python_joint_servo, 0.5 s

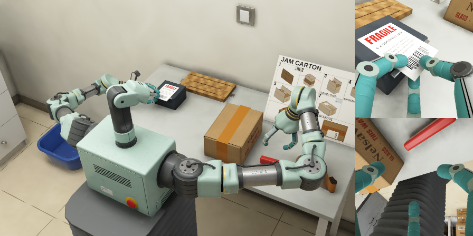R joints 88 63 -73 95 -112 120 -35, 468 -336 182, -5 34 -94, -87 -47 -12, 77, tips 0 -52 147, 38 22 147, -37 22 147. L joints 50 61 -58 77 -53 54 -145, 596 307 79, 49 -79 -36, -53 -60 60, 20, tips 0 17 146, 16 -9 147, -15 -9 147. Torso joints 303. Base. Camera -724 -737 1380, 62 44 -65, 52 -85 -7
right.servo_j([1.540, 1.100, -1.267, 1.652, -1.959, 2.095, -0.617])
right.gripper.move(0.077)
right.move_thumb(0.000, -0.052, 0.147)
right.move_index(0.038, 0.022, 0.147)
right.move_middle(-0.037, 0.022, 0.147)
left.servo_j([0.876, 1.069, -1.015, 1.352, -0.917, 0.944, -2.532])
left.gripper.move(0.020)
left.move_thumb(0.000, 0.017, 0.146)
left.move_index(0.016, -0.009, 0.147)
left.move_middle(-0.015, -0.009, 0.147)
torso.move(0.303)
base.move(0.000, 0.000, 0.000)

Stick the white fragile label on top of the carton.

right.servo_j([1.540, 1.100, -1.267, 1.651, -1.959, 2.095, -0.618])
right.gripper.move(0.036)
right.move_thumb(0.000, -0.032, 0.147)
right.move_index(0.018, 0.010, 0.147)
right.move_middle(-0.017, 0.010, 0.147)
left.servo_j([0.878, 1.067, -1.017, 1.353, -0.919, 0.943, -2.529])
left.gripper.move(0.000)
left.move_thumb(0.000, 0.008, 0.147)
left.move_index(0.007, -0.005, 0.146)
left.move_middle(-0.006, -0.003, 0.147)
